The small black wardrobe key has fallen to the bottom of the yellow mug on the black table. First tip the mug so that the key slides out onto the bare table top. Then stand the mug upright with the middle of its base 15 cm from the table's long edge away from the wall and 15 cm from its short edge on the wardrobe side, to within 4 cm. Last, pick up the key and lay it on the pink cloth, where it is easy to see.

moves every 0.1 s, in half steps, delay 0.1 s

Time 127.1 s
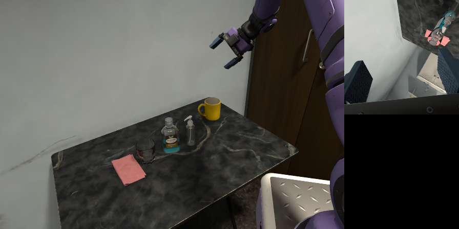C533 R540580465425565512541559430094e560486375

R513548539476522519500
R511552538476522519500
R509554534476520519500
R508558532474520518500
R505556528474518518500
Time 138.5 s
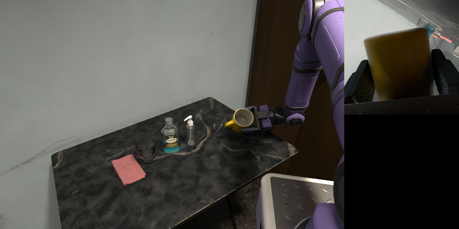C533 R562642438407528521497554416078e592530391

R513510468464504503500
R509514471467504503500
R510516473465506502500
R508514477464506503500
R505512482466504504500
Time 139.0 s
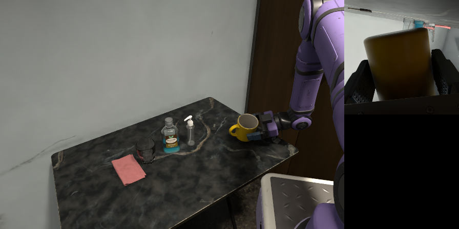C533 R565646430407533516491522403078e591532392

R502514488471504503500
R502516492478504502500
R502518496487502502500
R503518499
R501516498
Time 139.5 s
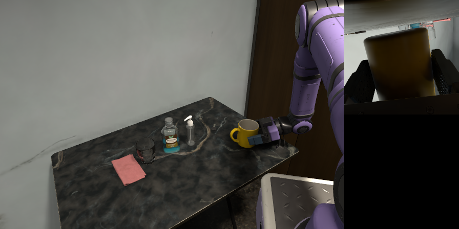C533 R566652428407534511488501401078e591537393

R502510496500500500500
hold
hold
R502506496501500498516
hold
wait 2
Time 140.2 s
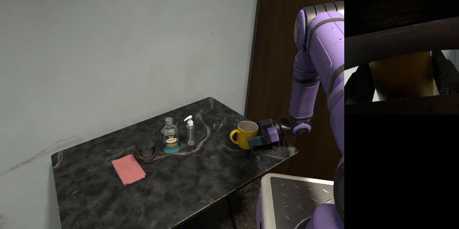C533 R565653429406533511488500401082e591538393

hold
hold
R504486497
R506470497e492476498
R514448496
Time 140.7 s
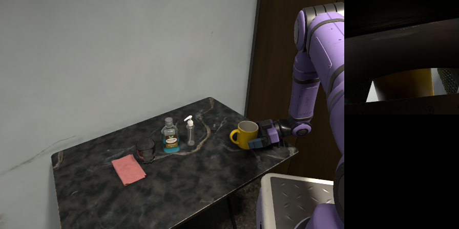C533 R566653428407534511488500401094e591537393

R516426495
R520416497505498496500
R516416500510496490500
R510428507514494483500
R501446519519490478500
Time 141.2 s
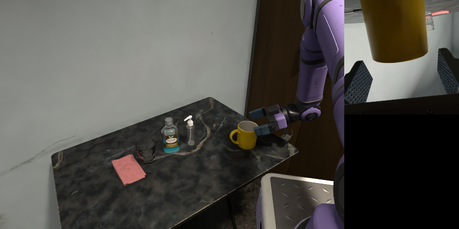C533 R570632428408539512490506401094e588515388

R497462526520486476500
R495472529520486475500
R491480529520486475500
R489484528520486475500
R487490529520484475500
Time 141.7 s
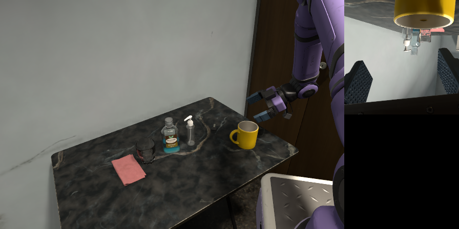C533 R569624436418557509506525403094e578506386

R484494530519484474500
R484498530517482473500
R482500529516482475500
R479504527516480475500
R478508524516480475500
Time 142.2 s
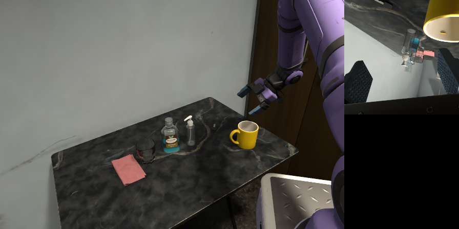C533 R564624445433574508530536412094e566503385

R477512522515480476489
R477514522513478475500
R475516521512476474488
R473518520511478476500
R470522518511478476493
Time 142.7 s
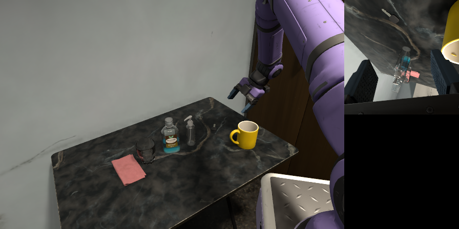C533 R558628452451587505557536426077e553506386

R469526515509476475500
R469528515509474475493
R468530512508474477500e437532503
R467532510506474476489e433536502
R467538507504474475500e436538500
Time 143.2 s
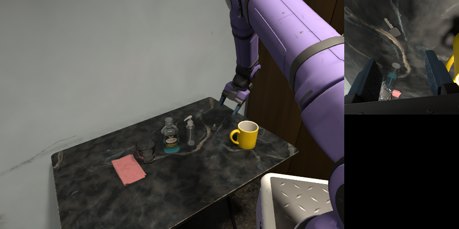C533 R549637456471596503580526445053e537513387

R467540507504474475500
R466542504503474477500
R467544503501476478500
R470548500501476478500
R476544498501480482500
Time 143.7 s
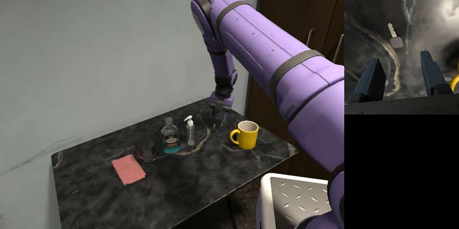C533 R539649458492600500594507467052e521526387

R485538499499488488500
R495526497498494495500
hold
hold
R501496498
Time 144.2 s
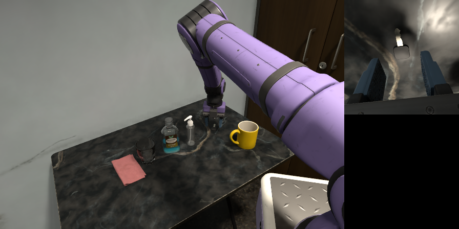C533 R536657458500600499597500476052e517532387

hold
R500502500502502501500
R501510503503504499500
R502518505501506498495
R500522504500508500500
R501522503502506501495
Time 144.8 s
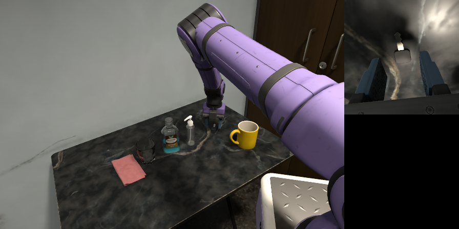C533 R536660459500600500596500472047e517536388

R503520499
R501512498
hold
hold
hold
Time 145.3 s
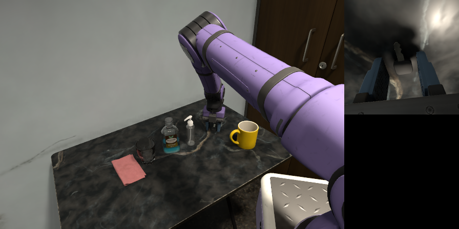C533 R536664459500600500596500470042e517538388

R501500498500500500460
R501500498500500500460
R501500498502500501460
R499500497502500501477
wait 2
R499490497
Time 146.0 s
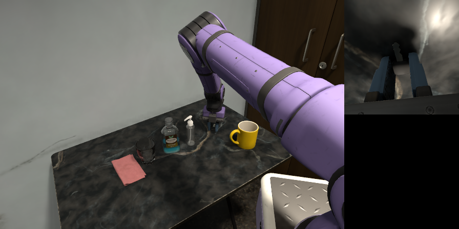C533 R537664459501600501596500470023e517538388

R499472497
R501454498
R503450499
R501462498
R501480498
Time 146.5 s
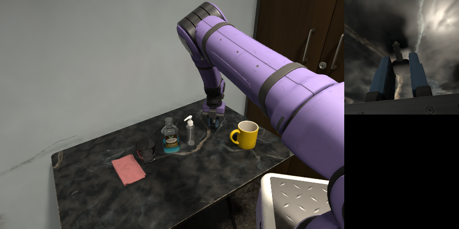C533 R536655460500600501596500470023e517531387

hold
hold
hold
R500478500500498500500
R496456503500496500500e490478490
R482432504501492498500
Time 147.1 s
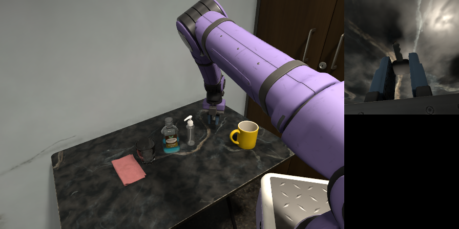C533 R536651460500600501596500471023e516528385

R467418503501488498500
R450410500501486498500
R437416495500484496500
R427424488500484496500
R421434482500484496500
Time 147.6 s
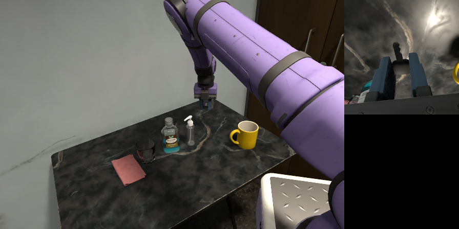C533 R523630460503600502599497484023e507515376

R415440477502484496500
R410450469502482496500
R408456464500482496500e449480452
R407464461499482497500e449486452
R406472456499482497500
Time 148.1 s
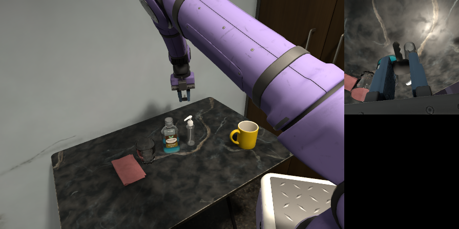C533 R499616453506600503600494500023e494507363

R408478451500482496500
R410488447500484496500
R411494443500482496500
R413502437500482496500
R419508436499484497500
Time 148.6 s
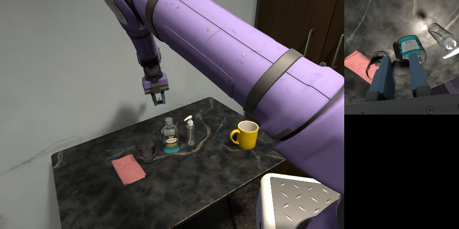C533 R473613439510599504598490517023e482505349

R420518434499484497500
R423526431500482496500
R429536430500484496500
R433544430499484497500e458526457
R441554432499484497500
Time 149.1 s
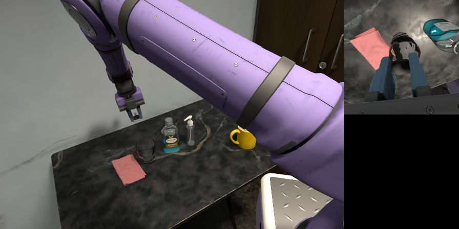C533 R452621421513599505594486532023e470509337

R447562435499486497500
R454572441499488497500
R462578448499488497500
R471588457499490497500
R480592466501492498500
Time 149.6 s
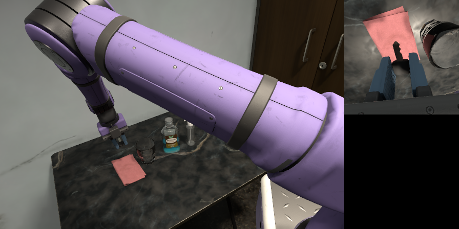C533 R439641405515599506588484544023e461522331

R489584478
R497566489
R499546497
R500532500
R501514498
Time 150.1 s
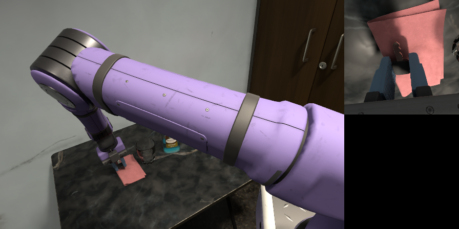C533 R437660401516599507587483546023e458535333

hold
hold
hold
R501496498500500500510
hold
hold
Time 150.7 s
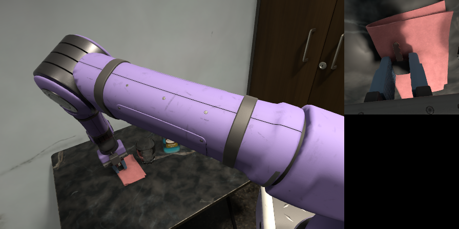C533 R437662401516599507587483546033e458535333

hold
R503490499
R503476499e499488493
R501458498e501474489
R501440498e505458487
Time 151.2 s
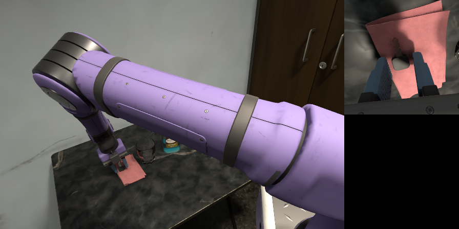C533 R437660401516599507587483546033e458533332

R503426499500500500507e508448486
R501414498e510442482
R501416498500500500506e512444482
R501422498e511450483
R504434497500500500507e510458485
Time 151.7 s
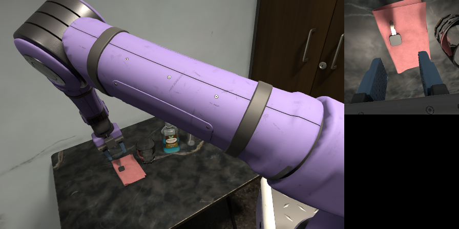C533 R437638401515599507587483546046e462516327

R503450499
R503470499
R501486498
hold
hold
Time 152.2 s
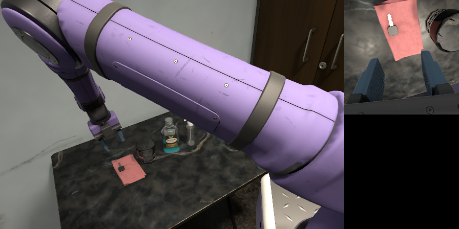C533 R437629401515599507587483546053e463511325

hold
hold
hold
hold
hold
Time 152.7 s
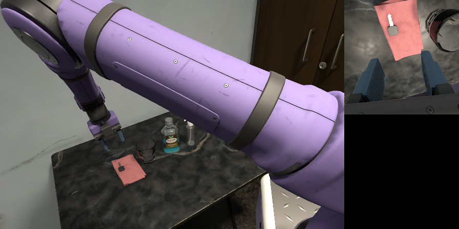C533 R437629401515599507587483546053e463511325

hold
hold
hold
hold
hold
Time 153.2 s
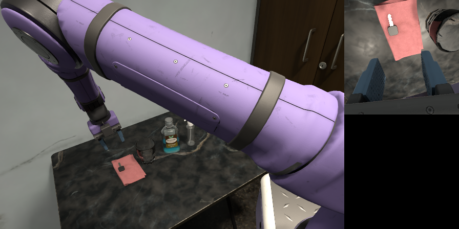C533 R437629401515599507587483546053e463511325

done
